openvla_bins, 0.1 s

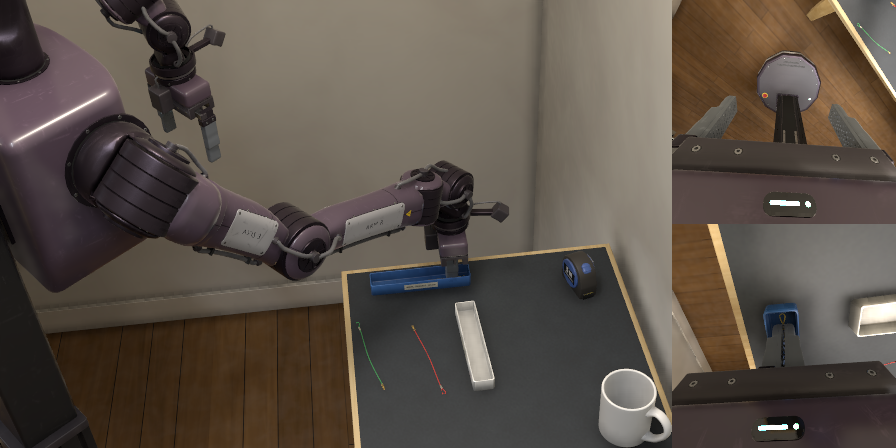R 209 90 1860, 10 75 66, 4 66 -75, 2. L -232 -137 1647, 9 75 66, 67 44 -59, 110. Camera 2134, -10 -75 -66

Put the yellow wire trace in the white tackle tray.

127 119 120 128 128 128 0 128 128 128 128 128 128 255
